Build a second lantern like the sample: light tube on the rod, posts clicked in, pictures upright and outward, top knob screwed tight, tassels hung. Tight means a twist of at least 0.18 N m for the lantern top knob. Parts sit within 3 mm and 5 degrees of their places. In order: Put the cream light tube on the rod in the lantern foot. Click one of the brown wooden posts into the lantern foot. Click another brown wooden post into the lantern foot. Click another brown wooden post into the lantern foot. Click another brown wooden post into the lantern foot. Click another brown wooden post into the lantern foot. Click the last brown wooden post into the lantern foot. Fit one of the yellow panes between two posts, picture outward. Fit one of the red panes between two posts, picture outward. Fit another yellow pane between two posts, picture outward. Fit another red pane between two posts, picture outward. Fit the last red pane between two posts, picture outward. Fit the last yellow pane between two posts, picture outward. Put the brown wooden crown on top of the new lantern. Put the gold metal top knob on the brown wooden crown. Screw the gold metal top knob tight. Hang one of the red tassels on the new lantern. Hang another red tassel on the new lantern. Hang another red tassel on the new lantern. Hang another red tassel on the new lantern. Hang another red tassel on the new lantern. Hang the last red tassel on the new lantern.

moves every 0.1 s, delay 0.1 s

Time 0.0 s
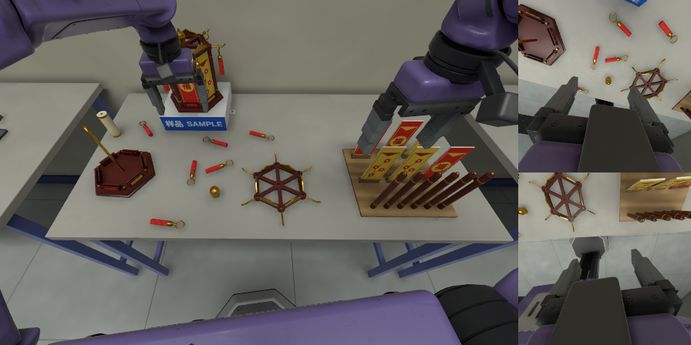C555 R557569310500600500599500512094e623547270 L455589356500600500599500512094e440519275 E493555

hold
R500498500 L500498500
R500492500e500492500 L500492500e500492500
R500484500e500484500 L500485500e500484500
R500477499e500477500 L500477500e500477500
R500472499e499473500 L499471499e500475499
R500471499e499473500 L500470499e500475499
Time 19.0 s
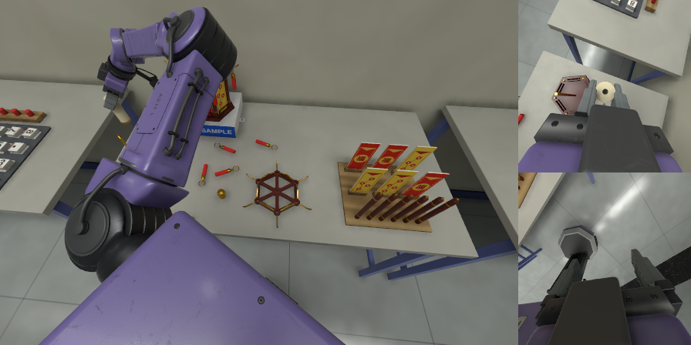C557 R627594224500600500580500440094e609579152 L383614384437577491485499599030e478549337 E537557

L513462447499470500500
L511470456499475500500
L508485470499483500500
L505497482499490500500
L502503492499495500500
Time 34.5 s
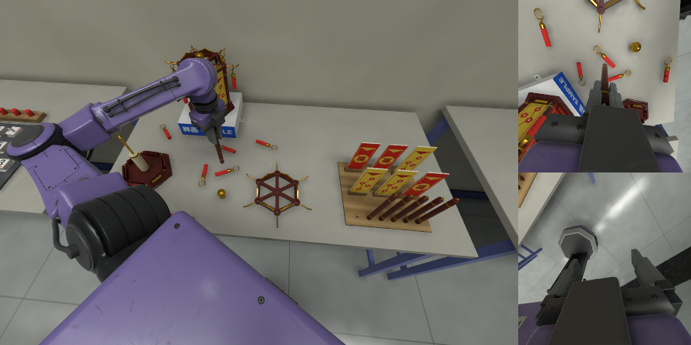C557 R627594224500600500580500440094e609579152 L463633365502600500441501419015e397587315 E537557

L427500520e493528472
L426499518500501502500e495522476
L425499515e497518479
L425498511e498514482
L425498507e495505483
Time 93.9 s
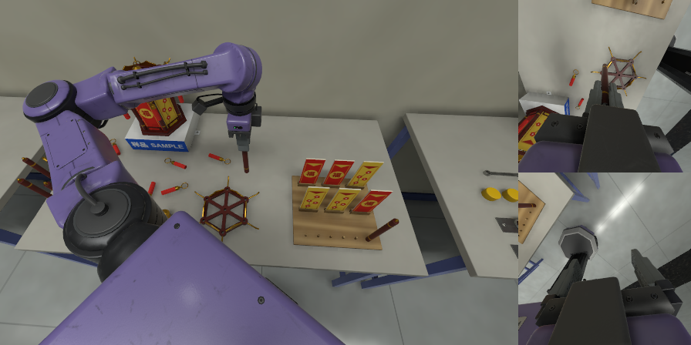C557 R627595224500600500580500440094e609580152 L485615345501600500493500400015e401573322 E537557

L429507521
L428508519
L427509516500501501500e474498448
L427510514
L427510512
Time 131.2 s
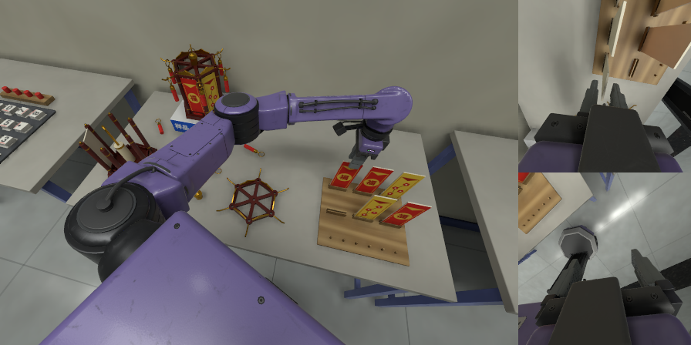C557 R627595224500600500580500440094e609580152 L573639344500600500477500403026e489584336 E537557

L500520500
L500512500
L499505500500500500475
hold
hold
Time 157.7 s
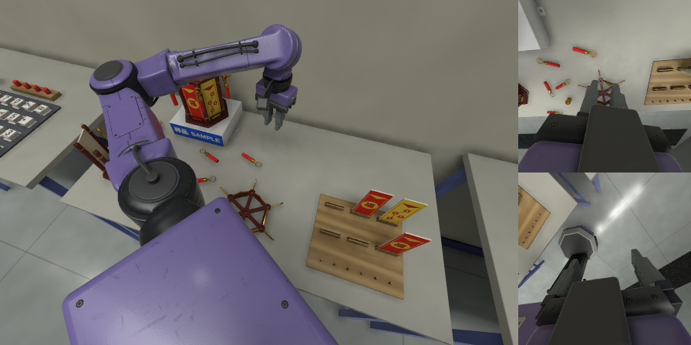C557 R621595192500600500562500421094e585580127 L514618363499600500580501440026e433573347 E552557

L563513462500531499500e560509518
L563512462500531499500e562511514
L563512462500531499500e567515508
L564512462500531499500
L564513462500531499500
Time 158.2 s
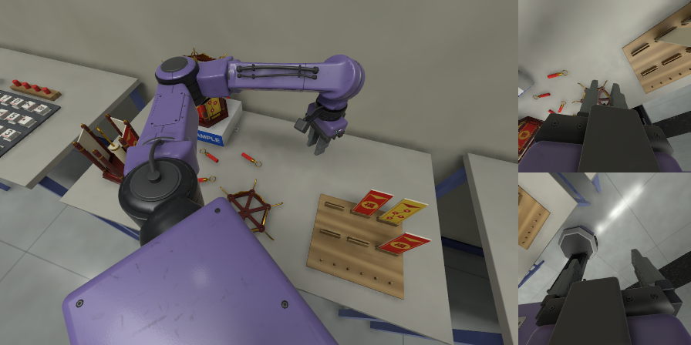C557 R621595192500600500562500421094e585580127 L544623345499600500541500409026e461577356 E552557

L564513462500531499500e570514489
L563512462500531499500e567516483
L561512463500530499500e565516477
L557511467500528499500e557513474
L545509473500522499500e545509476
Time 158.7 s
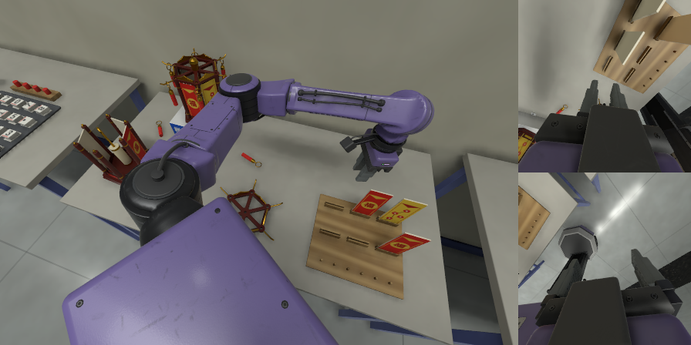C557 R621595192500600500562500421094e585580127 L576630325499600500487500401026e499585348 E552557

L533506481500516499500e531509480
L518503490500509499500e515505489
hold
hold
L500500501
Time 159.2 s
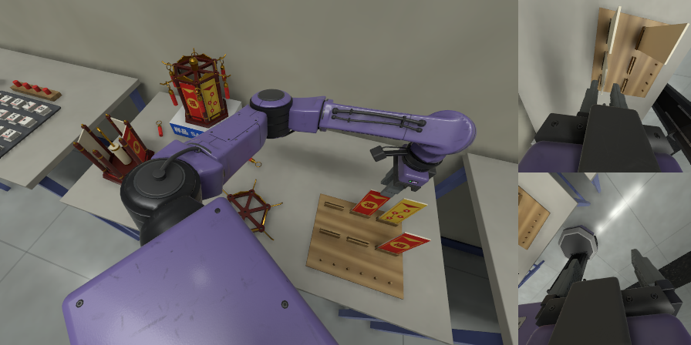C557 R621595192500600500562500421094e585580127 L587632319499600500468500405026e507587343 E552557

hold
L500502500
L500509500
L500517501
L500524501
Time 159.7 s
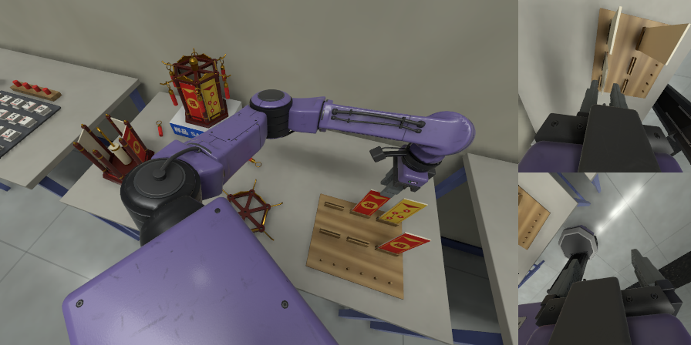C557 R621595192500600500562500421094e585580127 L587633319500600500468500405026e507587343 E552557

L500527501500500499500e496517498
L499525500e498517497
L499520500
L500512500
hold
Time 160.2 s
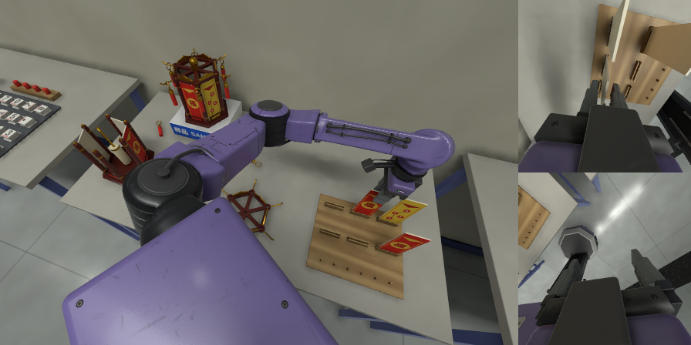C557 R621595192500600500562500421094e585580127 L587644319500600500468500405026e506593341 E552557

hold
hold
L500499500500500500475
hold
hold
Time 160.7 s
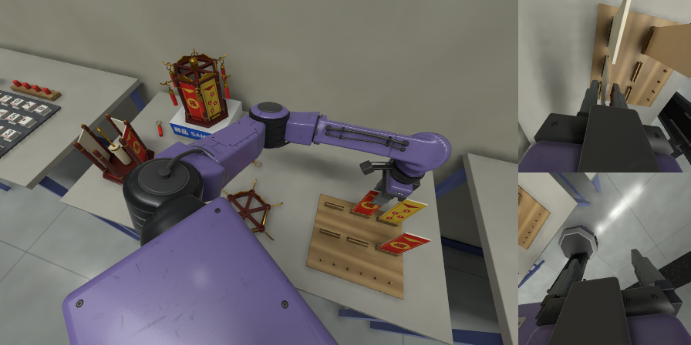C557 R621595192500600500562500421094e585580127 L587646319500600500468500405012e506594341 E552557

hold
L500495500
L499486500
L497476501
L492469503e496486507
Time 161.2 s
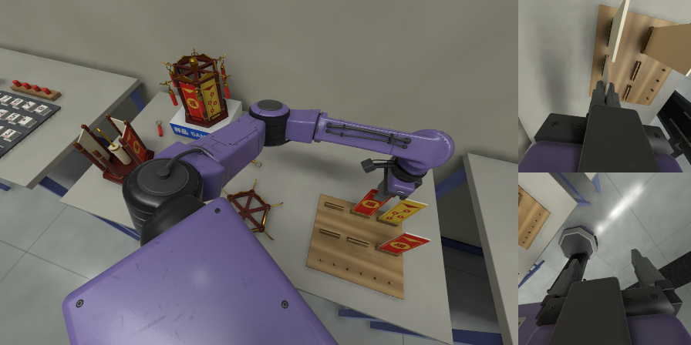C557 R621595192500600500562500421094e585580127 L587641319501600500468500405008e506591342 E552557

L486463506e489483511
L479456509e485478514
L474454510e480473516
L474455510e480474514
L477462509
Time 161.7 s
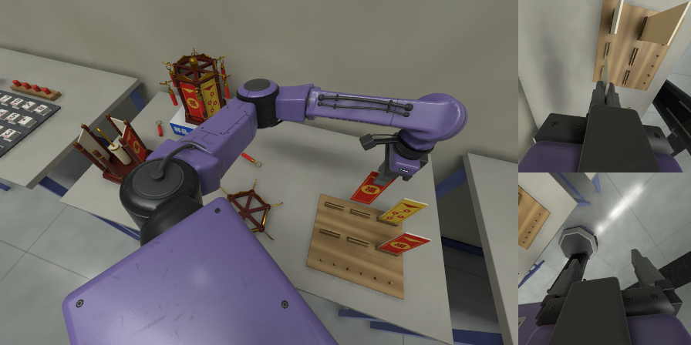C557 R621595192500600500562500421094e585580127 L579624322501600500469500405008e501584347 E552557

L483471507
L489482504
L495491502
hold
hold
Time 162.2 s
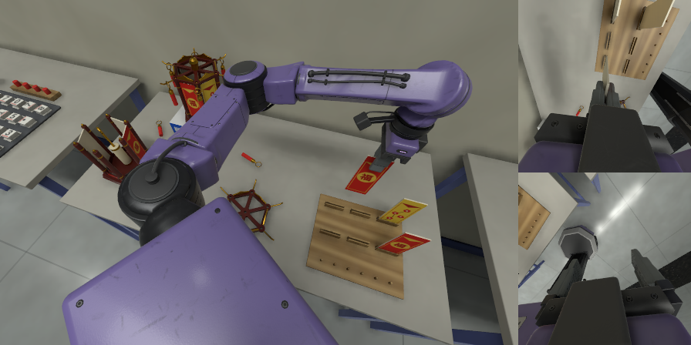C557 R621595192500600500562500421094e585580127 L573613325500600500468500405008e495576351 E552557

hold
B499500501
B491500506
B477500515
B461500520
B451500521
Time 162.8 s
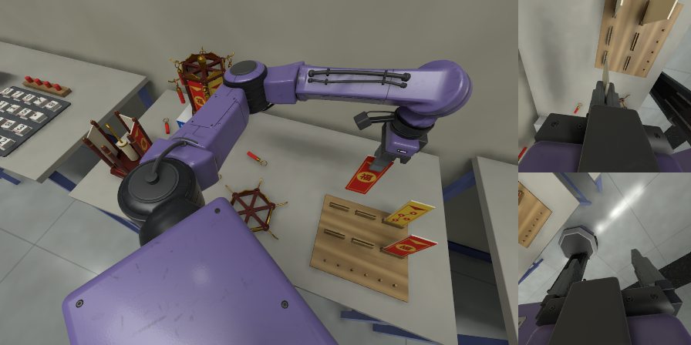C557 R620595192499600500562500421094e583580126 L572614324499600500469499405008e493575350 E552557

R494497496 L494496496 B448500525
B451500525
B460501520
R505502502 B475501512
R504502502 B494501504
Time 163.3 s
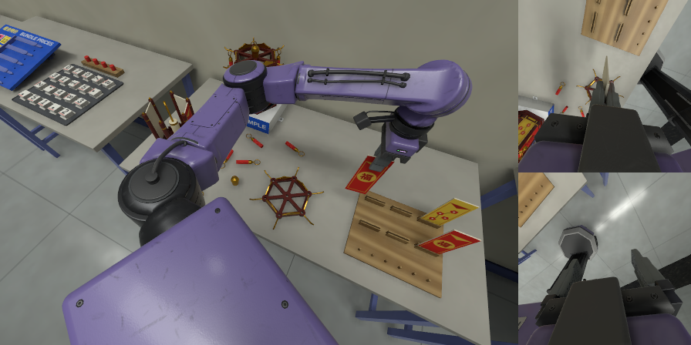C557 R621594192501600501562500421094e587580128 L573613325501600500468500405008e496576352 E552557

B512501503
B527501508
B535502513
L503502503 B532502513
B518502507
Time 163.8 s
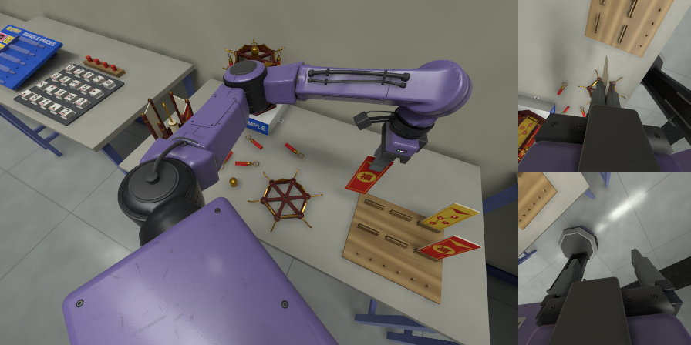C557 R621595192500600501562500421094e585580128 L573613325500600500468500405008e495576351 E552557

hold
hold
hold
hold
hold
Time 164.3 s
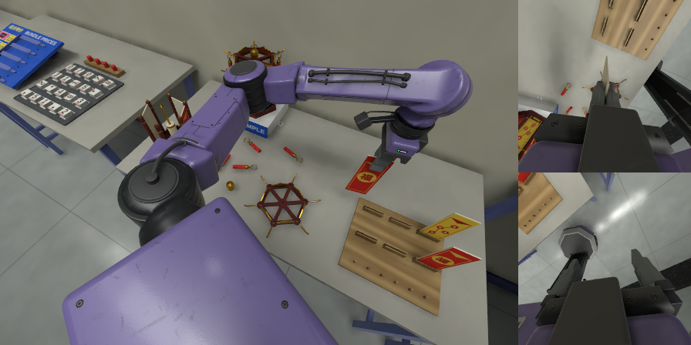C557 R621594192500600501562500421094e586580129 L574613325501600500468501405008e496576352 E552557

hold
hold
hold
hold
hold
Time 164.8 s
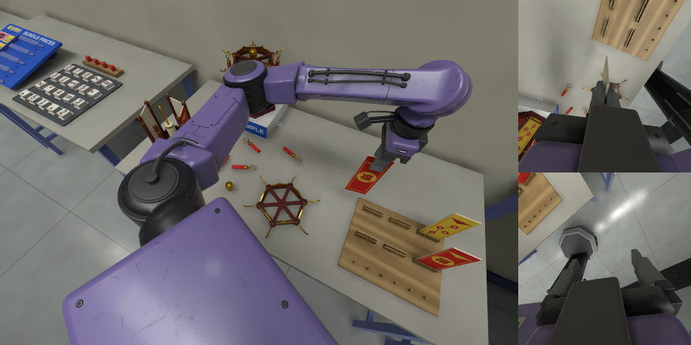C557 R621595192500600500562500421094e585580127 L573613325500600500468500405008e495575351 E552557

hold
L490499508500493500500 B500500500
L477496514500485500500
L465494521500477500500e463492512
L459493525500473500500e458493511
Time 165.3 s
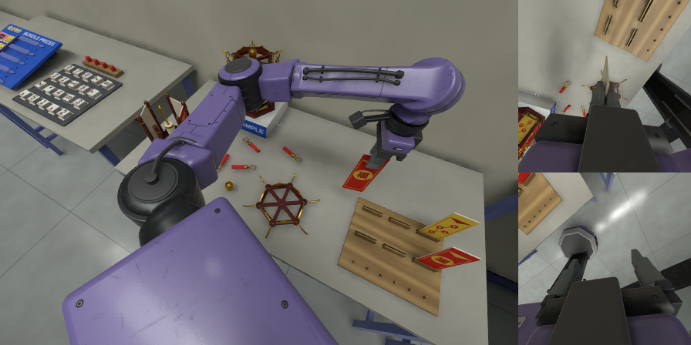C557 R620595192500600500562500421094e584580127 L569613327501600500477500403008e490574352 E552557

L457494528500471501500
L456494528500470501500
L456494528499470501500
L455493528500470500500e451494500
L455493527500470501500e454497497
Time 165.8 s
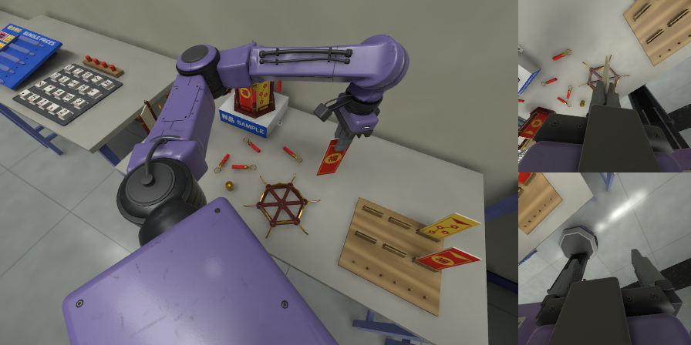C557 R621595192500600500562500421094e585580127 L550610339501600500523500403008e469570356 E552557

L455493528500469501500e454500495
L455494528499469501500
L455494528500469501500
L455494527500470501500
L455493527500470500500
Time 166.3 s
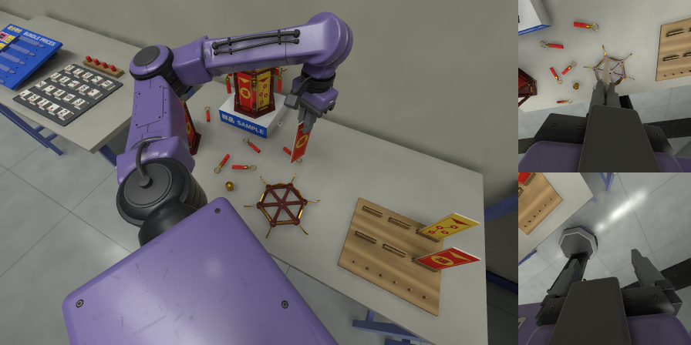C557 R621595192500600500562500421094e585580127 L529607352500600500566500425008e447570353 E552557

L455494528500470500500
L455494527500470501500
L455494527500470501500
L455494527500470501500
L455494527500470500500
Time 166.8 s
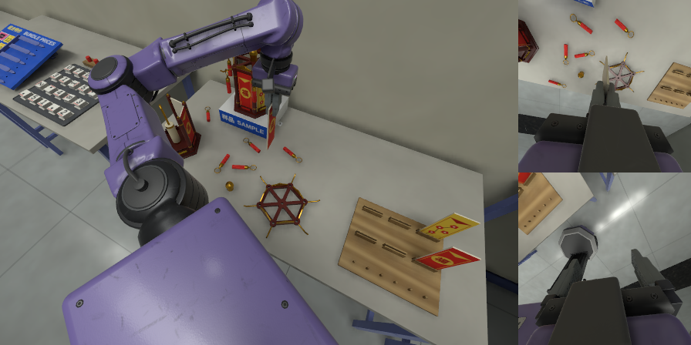C557 R621595192500600500562500421094e585580127 L508604365500600500594500466008e429572345 E552557

L455495527500470501500
L455495526500470501500
L455494526500470501500
L455494526501470500500
L455494526501470500500
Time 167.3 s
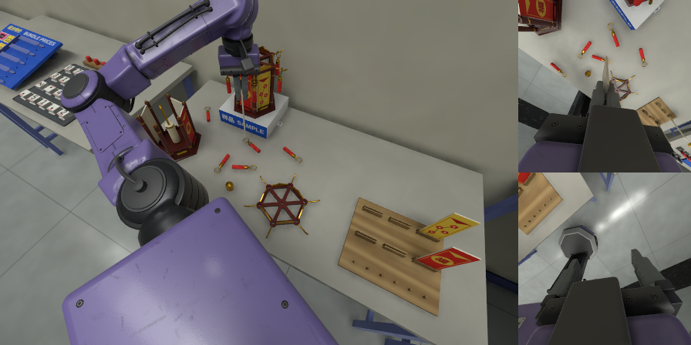C557 R621595192500600500562500421094e585580127 L486602378500600500599500515008e418575337 E552557

L454495526500470500500
L454495525500470501500
L454495525500470501500
Re500500499 L455495525500470501500e492493492
L454495525500470500500e494489492
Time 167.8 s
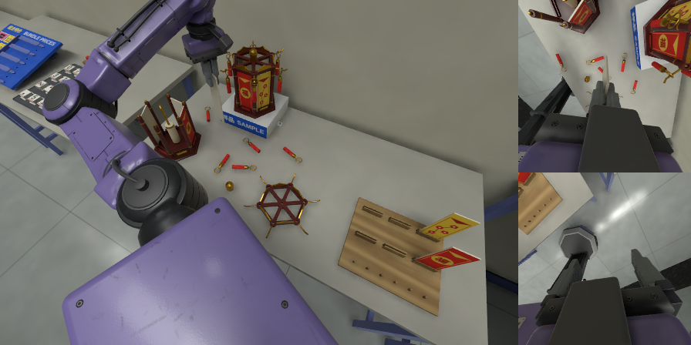C557 R621595192500600500562500421094e585580127 L465599390500600500580500560008e413575332 E552557

L454495525501470500500e495487493
L454495525501470501500e498489497
L454495524501470501500e499489497
L455495524501470501500
L454495524501470500500
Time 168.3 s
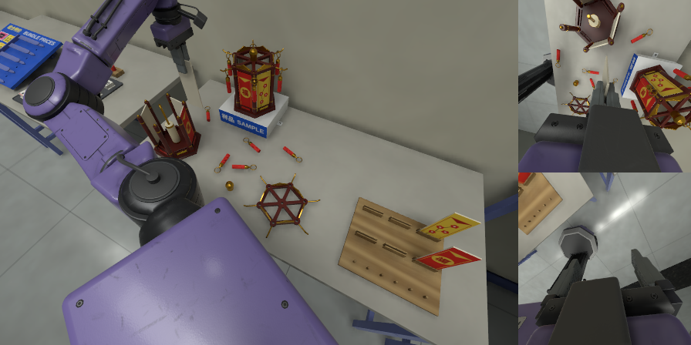C557 R621595192500600500562500421094e585579127 L443597401500600499542501591008e411569329 E552557

L454495524500470500500
L453495524501470500500
L454496524501470501500
L454497524501471501500
L456503523501472501500
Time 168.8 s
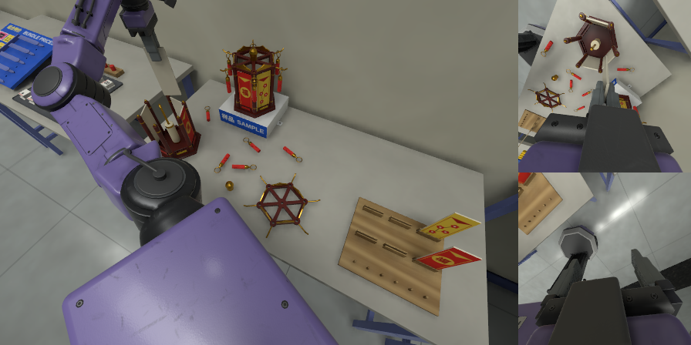C557 R621594192500600500562500421094e585579127 L421594413501600500493500600008e415568334 E552557

L459511521500474501500
L468526516500479501500
L479539512500485501500
L487546508500492502500
L493549504501496501500
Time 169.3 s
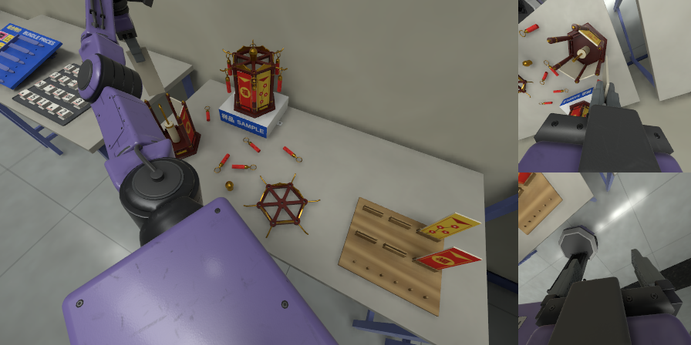C557 R621594192500600500562500421094e585579127 L403602421501600499456501590008e427570344 E552557

L497551501
L499552500
L502551500
L503547498
Re499500500 L505536493e487504490
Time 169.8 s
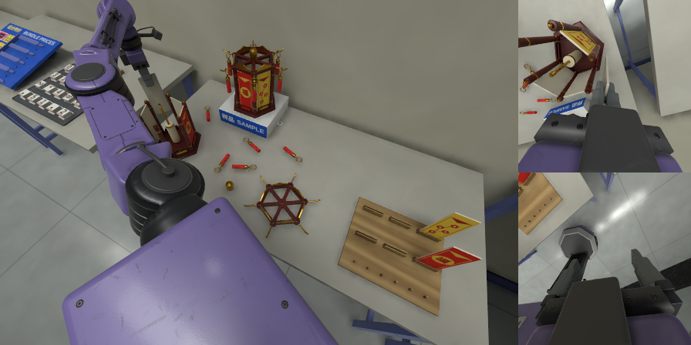C557 R621594192500600500562500421094e585579127 L402626422500600500452500588008e423571341 E552557

L506524487e481500484
L506512488e484500486
hold
hold
hold
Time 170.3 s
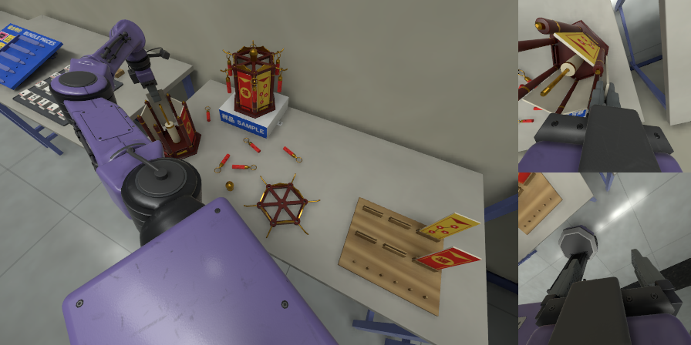C557 R621595192500600500562500421094e585579127 L404637418500600500453500588008e417572336 E552557

L501500501
hold
hold
L500499499
hold
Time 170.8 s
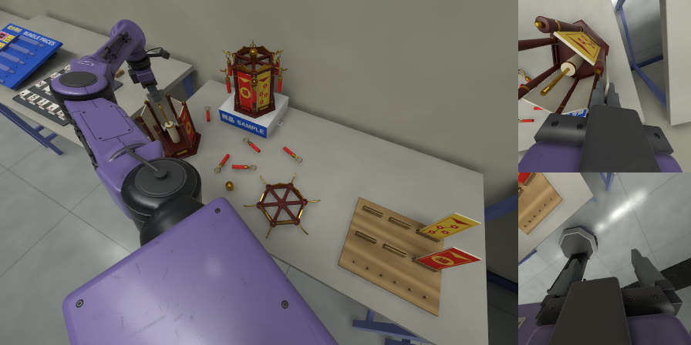C557 R621595192500600500562500421094e585579127 L404637418500600500453500588008e417572336 E552557

L500499500
hold
hold
hold
L503500495
L506500490
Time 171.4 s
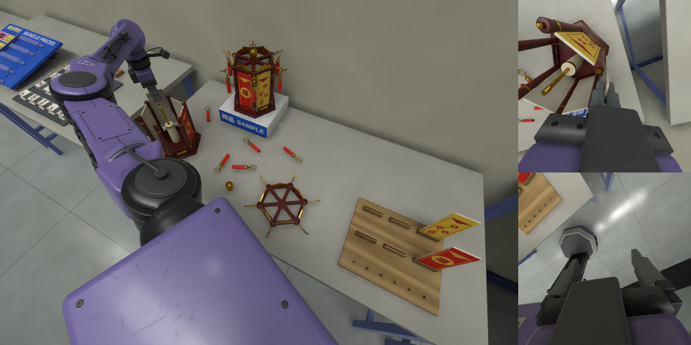C557 R621595192500600500562500421094e585579127 L404637418500600500453500588008e416572335 E552557

L506501489499500500500
L504501492
L502503497
L501504500
L500505500
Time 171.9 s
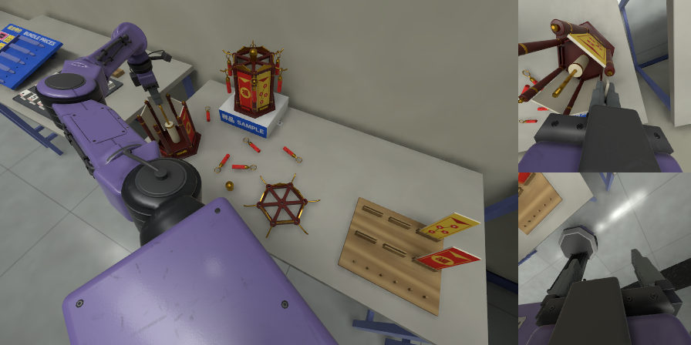C557 R621595192500600500562500421094e585579127 L406638415500600499453501588008e414571333 E552557

L500506500
L500507499
L500509500
L500510500
L500509500
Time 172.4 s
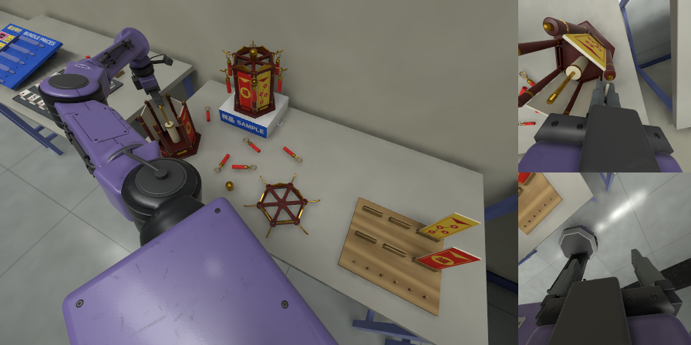C557 R621595192500600500562500421094e585579127 L406642415500600499453501588008e414572333 E552557

L500506500
hold
hold
hold
hold
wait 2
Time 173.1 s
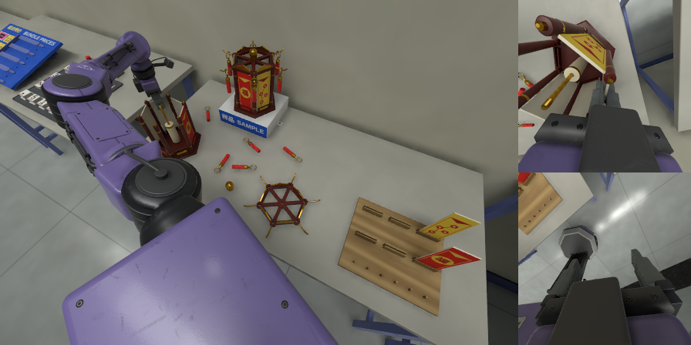C557 R621595192500600500562500421094e585579127 L406644415500600499453501588008e414572333 E552557

L500500500500500500510
L500500500500500500505
L500499500500501500500
L500497500500505500500
L500494500500509500500
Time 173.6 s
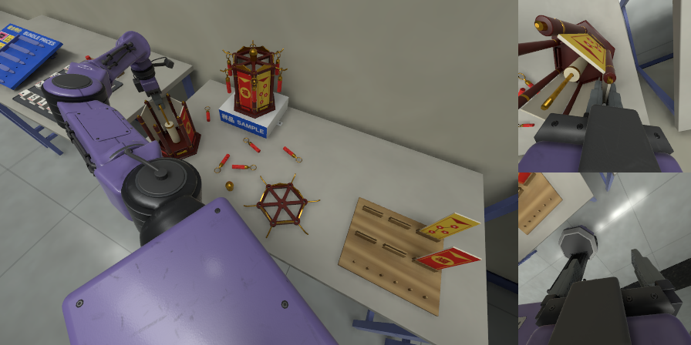C557 R621595192500600500562500421094e585579127 L406643415500600499453501588013e414572333 E552557

L500491500500509500500
L500488500500507500500
L500487499
L500485500
L500485500
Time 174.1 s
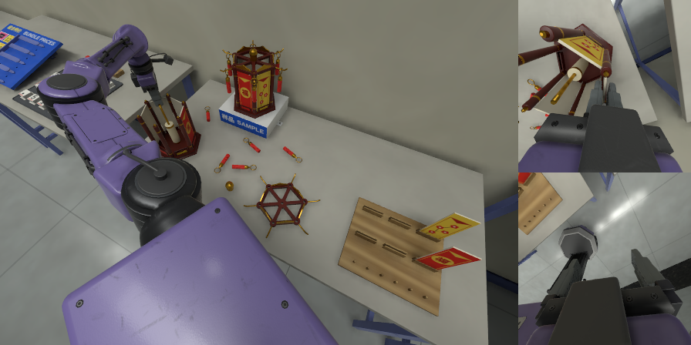C557 R621595192500600500562500421094e585579127 L406639415500600499463501593013e414572333 E552557

L500483500
L500477500
L500468500
L501455500
L500445499
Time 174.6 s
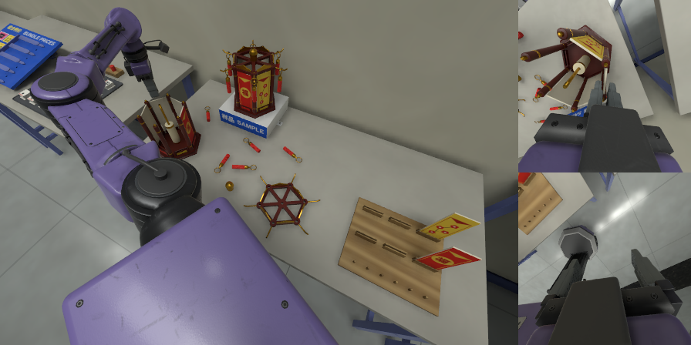C557 R621595192500600500562500421094e585579127 L406627415500600499463501593013e413570332 E552557

L500441499
L500445500
L500456500
L500469500
L500483500
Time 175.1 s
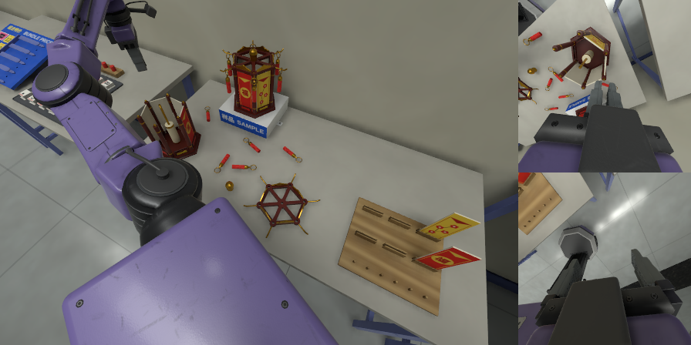C557 R621595192500600500562500421094e585579127 L406603415500600500463500593013e415567334 E552557

hold
hold
hold
hold
hold
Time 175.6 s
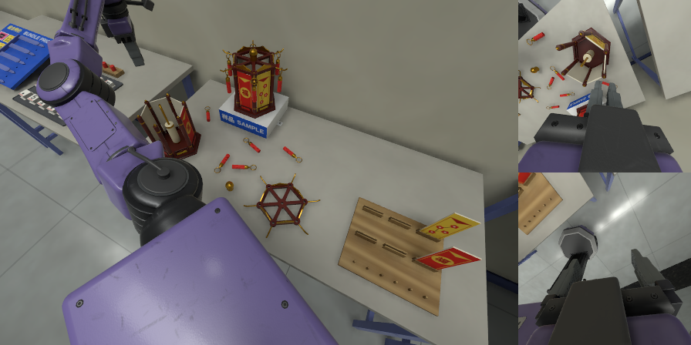C557 R621595192500600500562500421094e585579127 L406600415500600499463501593013e416567335 E552557

L501500501
hold
hold
hold
hold
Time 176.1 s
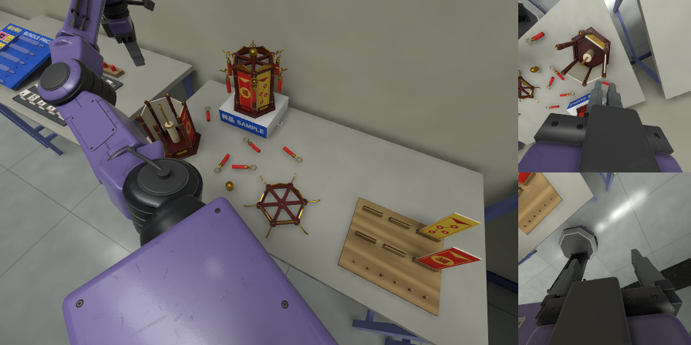C557 R621595192500600500562500421094e585579127 L406600415500600499463501593013e417567335 E552557

B500500499
B500500491
B500500475
R500500499 L502500500 B500500457
L503499500 B500500444
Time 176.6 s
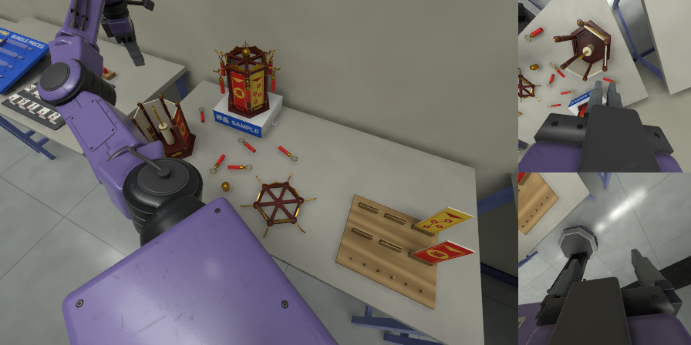C557 R621595192500600500562500421094e587579128 L406600415500600499463501593013e415567334 E552557

R501501498 L503499500 B500500436
L502499500 B500500434
B500500436
B500500444
B500500457
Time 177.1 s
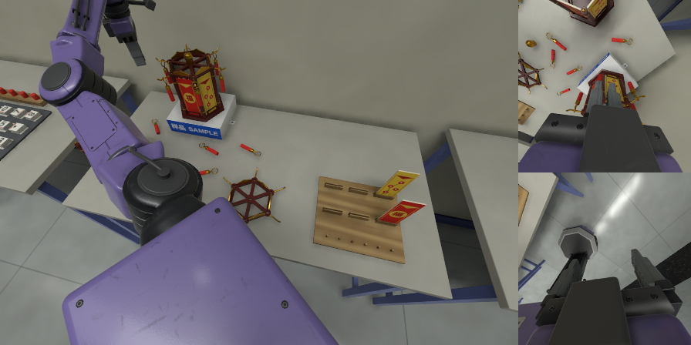C557 R620595192500600500562500421094e587580129 L406600415500600499463501593013e414567334 E552557

B500500473
L498500499
R500499502 L497500499
hold
hold
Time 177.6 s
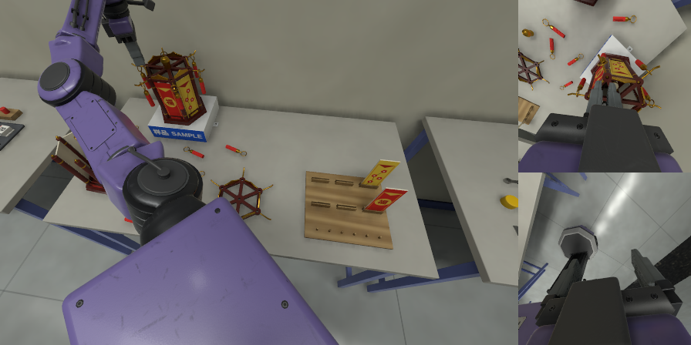C557 R621595192500600500562500421094e585580127 L406600415500600499463501593013e417567335 E552557

L500500500
hold
hold
hold
L510501495500506500513
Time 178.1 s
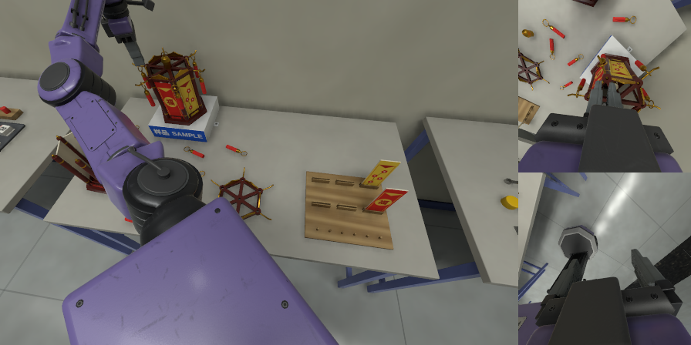C557 R621595192500600500562500421094e585579127 L406600415500600499463501593013e416567335 E552557

L522503490500512500500
L538506482500520500500
L549508475500526500500
L557509471500531499500
L560510470499533499500
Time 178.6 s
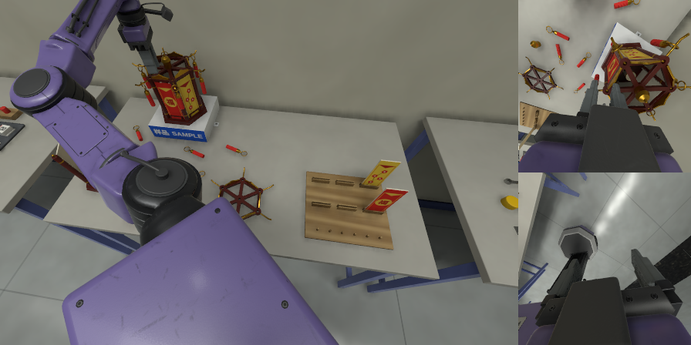C557 R621595192500600500562500421094e585579127 L420602408498600500490500600026e410566328 E552557

L562511469499534499500
L563511469499534499500
L563510469499534499500
L563510469499534499500e503509506
L563510470499534499500
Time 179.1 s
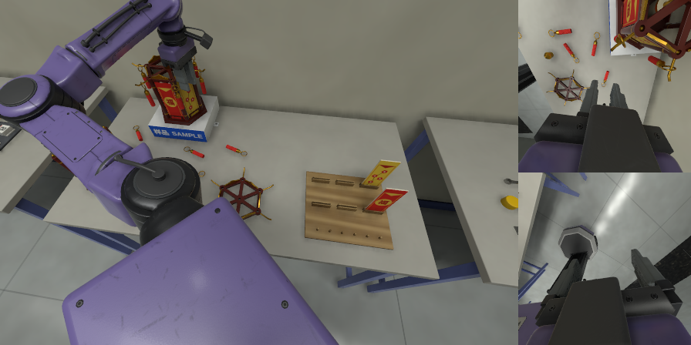C557 R621595192500600500562500421094e585579127 L452608392499600500548501588026e407568324 E552557

L562510470500534499500
L562510470500534500500
L563510469500534500500
L563510469499534499500
L562510470499534499500
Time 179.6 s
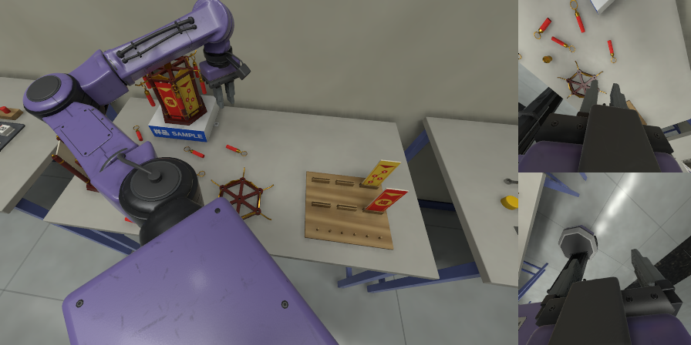C557 R621595192500600500562500421094e585579127 L478612380499600501584501554026e411570330 E552557

L562510470499534499500
L562510470500533499500
L562510470500533499500
L562510469500533500500
L562510469500534500500
